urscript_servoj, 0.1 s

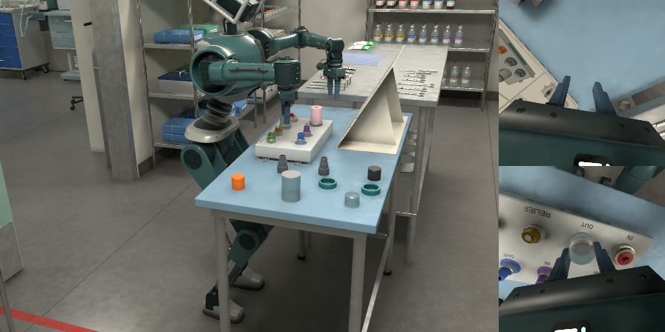R joints 96 16 -97 130 -89 82 -96, 252 -15 91, 0 0 -100, -50 87 0, 43. L joints 91 77 -89 124 -89 91 -88, 360 318 114, 0 -1 -100, -71 71 -1, 43. Torso joints 377. Base. Camera 886 -1916 728, -36 85 -38, 93 38 -3
servoj([1.6751, 0.2807, -1.7000, 2.2687, -1.5594, 1.4257, -1.6797]) # right
rq_move(155) # right
servoj([1.5823, 1.3366, -1.5463, 2.1604, -1.5456, 1.5914, -1.5347]) # left
rq_move(155) # left
set_torso([0.377])
set_base([0.000, 0.000, 0.0000])

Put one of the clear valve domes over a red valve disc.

rq_move(129) # right
